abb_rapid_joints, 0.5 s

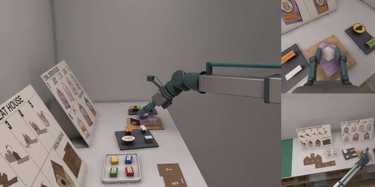R joints -37 85 256 236 27 -42 143, 895 716 60, 37 65 -66, 87 -49 0, 40. Torso joints 623. Camera -326 796 442, 97 -5 -24, -6 -100 0
MoveAbsJ [-36.7,85.0,256.0,236.1,26.8,-42.0,143.3], vmax, fine, tool0;
g_MoveTo 39.9;
Set_torso [622.9];

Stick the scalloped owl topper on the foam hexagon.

MoveAbsJ [-36.7,84.4,256.6,236.7,27.1,-41.5,142.8], vmax, fine, tool0;
g_MoveTo 49.0;
